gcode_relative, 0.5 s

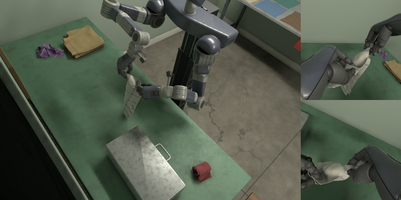R 445 5 1142, -19 7 -98, 92 -33 -20, 0, tips 14 49 121, 20 58 126, 4 53 123, -13 50 122, -28 53 109. L 412 90 1116, -15 -85 -50, -98 19 -2, 0, tips 16 -46 121, 20 -58 126, 4 -55 125, -13 -50 122, -28 -53 109. Base. Camera 936 664 2041, -43 -40 -80, -77 63 10

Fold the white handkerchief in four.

T1 G91 G1 X2.5 Y-0.9 Z0.8 A-1.2 B-4.3 C12.9 S0.0
T2 G91 G1 X7.2 Y2.3 Z7.1 A7.9 B-2.7 C-5.0 S0.5
